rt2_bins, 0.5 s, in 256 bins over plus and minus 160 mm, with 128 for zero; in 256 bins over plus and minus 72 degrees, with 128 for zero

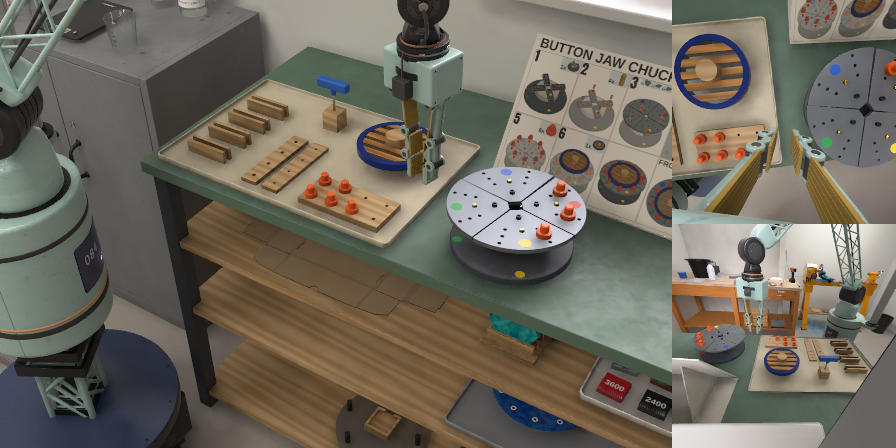R 830 -14 135, 3 -1 -100, 71 -71 2, 26. Base. Camera 778 -1314 1025, -7 78 -62, 100 6 -4

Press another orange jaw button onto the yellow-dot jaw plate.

0 40 136 104 128 128 128 217 128 128 128
